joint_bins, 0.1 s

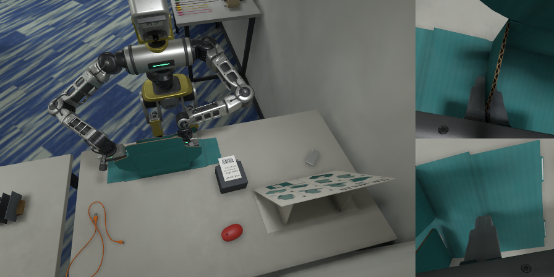R joints 42 61 -48 111 74 -92 44, 393 -278 31, 0 11 -99, -4 -99 -11, 0. L joints 76 24 -96 109 53 -81 86, 431 38 17, 36 -2 -93, -5 -100 0, 3. Torso joints 420. Base. Camera 943 13 979, -52 12 -84, 24 97 0

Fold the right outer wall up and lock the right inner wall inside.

129 132 128 120 127 127 118 0 128 128 128 128 128 128 128 9 128 128 128 128
